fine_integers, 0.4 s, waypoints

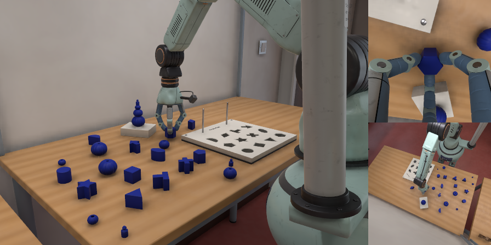R 527 -80 39, 0 0 -100, 26 97 0, 29, tips 0 -22 146, 21 12 146, -18 11 146. Base. Camera -219 616 365, 67 -69 -29, -72 -70 0
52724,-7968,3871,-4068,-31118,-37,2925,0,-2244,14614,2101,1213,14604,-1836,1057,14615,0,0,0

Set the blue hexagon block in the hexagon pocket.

50885,-9540,11413,-3878,-31176,-32,1425,0,-1644,14414,1401,813,14304,-1036,557,14315,-60,39,0
